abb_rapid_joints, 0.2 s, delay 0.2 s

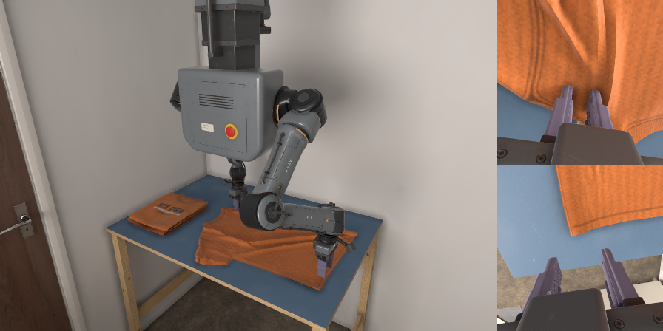R joints -54 -3 26 124 -48 -64 -64, 81 -328 102, 0 0 -100, 100 1 0, 51. L joints 55 37 -108 71 -44 -14 23, 416 292 14, 0 0 -100, -99 16 0, 20. Torso joints 634. Base. Camera -883 -651 892, 77 52 -37, 55 -83 -1
T_ROB_R: MoveAbsJ [-54.0,-2.8,25.8,123.8,-48.0,-64.2,-63.5], vmax, fine, tool0;
T_ROB_R: g_MoveTo 50.5;
T_ROB_L: MoveAbsJ [55.2,37.4,-108.3,71.0,-43.8,-13.7,23.2], vmax, fine, tool0;
T_ROB_L: g_MoveTo 20.4;
Set_torso [634.3];
Set_base [0.0,0.0,0.0];

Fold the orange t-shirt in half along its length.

T_ROB_R: MoveAbsJ [-54.9,-1.2,22.4,122.6,-41.9,-63.5,-66.2], vmax, fine, tool0;
T_ROB_R: g_MoveTo 45.5;
T_ROB_L: MoveAbsJ [54.9,37.1,-108.4,70.6,-43.6,-13.6,23.1], vmax, fine, tool0;
Set_base [0.1,0.0,0.0];
